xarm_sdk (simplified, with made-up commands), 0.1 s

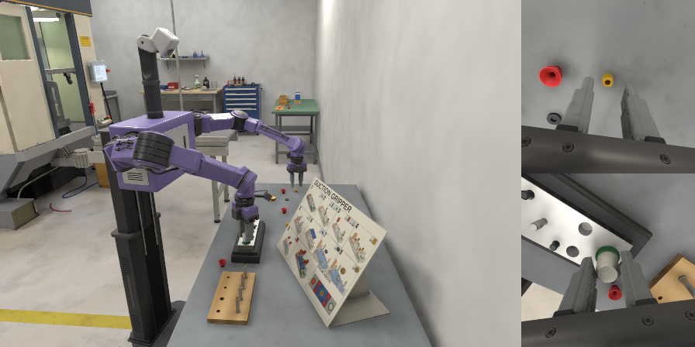R 458 -158 88, 0 0 -100, 80 -60 0, 31. L 526 470 46, 0 0 -100, 90 43 0, 34. Base. Camera 803 -1137 689, -26 90 -34, 96 27 -2
right.set_servo_cartesian([458.5, -157.9, 88.1, -180.0, 0.2, 53.1])
right.set_gripper_position(277)
left.set_servo_cartesian([525.9, 469.6, 46.4, -179.8, -0.1, 115.7])
left.set_gripper_position(305)
base.move(0.0, 0.0, 0.0)

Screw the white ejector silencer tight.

right.set_servo_cartesian([458.6, -158.1, 87.1, -180.1, 0.1, 59.3])
left.set_servo_cartesian([525.7, 469.4, 47.1, -179.9, 0.0, 115.7])
